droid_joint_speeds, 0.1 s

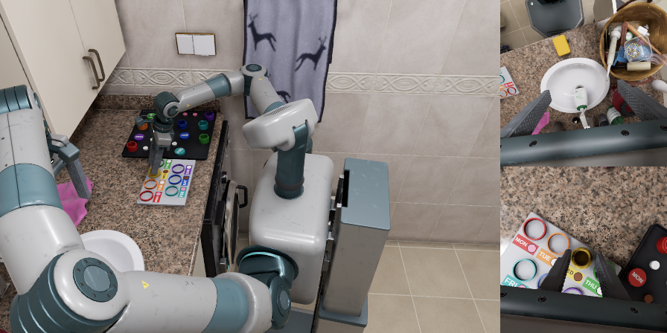R joints 90 67 -87 117 -95 73 18, 587 -335 933, 29 18 -94, 54 -84 0, 47. L joints 153 35 -118 96 -41 99 -128, 476 216 1300, 0 0 -100, 0 100 0, 128. Torso joints 647. Base. Camera -9 654 1918, 17 -72 -67, -98 -22 -1

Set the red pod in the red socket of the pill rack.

[0.07, 0.01, 0.05, -0.57, 0.22, 0.08, -0.60, 0.63, 0.00, 0.00, 0.00, 0.00, 0.00, 0.00, 0.00, 0.00, 0.000, 0.000, 0.000, 0.00]
